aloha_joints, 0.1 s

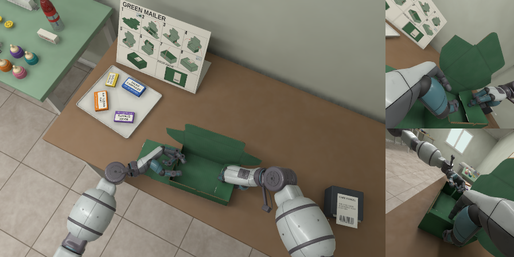R joints 60 42 -70 82 104 -56 -67, 658 -126 67, 1 12 -99, 3 99 12, 20, tips 21 29 153, 23 85 154, 9 54 88. L joints 13 12 -4 87 90 -48 4, 646 75 77, 3 -98 -17, -100 -4 3, 17, tips 28 -31 151, 25 -81 150, 9 -56 78. Torso joints 562. Base. Camera 340 -93 1260, 37 14 -92, 37 -93 0
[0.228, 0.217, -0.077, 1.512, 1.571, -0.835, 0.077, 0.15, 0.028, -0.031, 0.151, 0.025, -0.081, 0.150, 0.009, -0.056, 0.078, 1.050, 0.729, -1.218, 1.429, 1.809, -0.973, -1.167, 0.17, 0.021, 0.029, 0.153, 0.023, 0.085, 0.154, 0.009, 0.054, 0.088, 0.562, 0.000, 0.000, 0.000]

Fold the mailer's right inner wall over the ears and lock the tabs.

[0.235, 0.209, -0.072, 1.489, 1.590, -0.843, 0.057, 0.15, 0.023, -0.031, 0.151, 0.023, -0.085, 0.151, 0.009, -0.056, 0.079, 1.076, 0.720, -1.243, 1.430, 1.762, -0.985, -1.120, 0.03, 0.022, 0.035, 0.152, 0.024, 0.081, 0.153, 0.009, 0.054, 0.089, 0.560, 0.000, 0.000, 0.000]
